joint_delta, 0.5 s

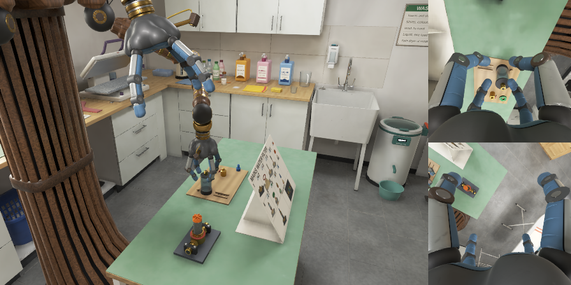R joints 60 108 -86 113 90 -76 155, 713 -291 647, 34 -3 -94, -16 -99 -3, 195, tips 0 -110 179, 109 0 179, 0 109 179, -109 0 179. L joints 41 64 -111 96 60 -74 118, 611 131 161, 1 0 -100, -59 -81 0, 64, tips 0 41 179, 42 1 178, 0 -42 179, -42 0 179. Torso joints 674. Base. Camera 1048 -890 847, -32 84 -43, 94 35 0

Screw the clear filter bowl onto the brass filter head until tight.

R499500499498500500499500t500500500i500500500m500500500r500500500 L601520454545496519458499t500500500i500500500m500500500r500500500 B500500500
